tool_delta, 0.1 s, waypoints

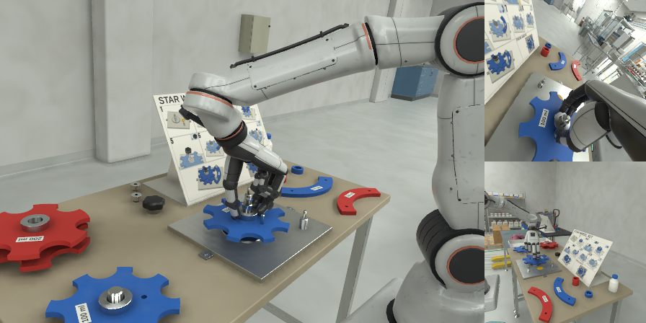R 47 375 766, -1 100 0, 80 1 60, 39, tips 21 37 177, 34 98 178, 9 98 178, -14 61 79, -31 59 72. Base. Camera 447, 3 33 94, 100 -10 0

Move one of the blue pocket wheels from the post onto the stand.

R499500513500500499485t502529492i498486496m500486495r499500500l501499501 B500499500
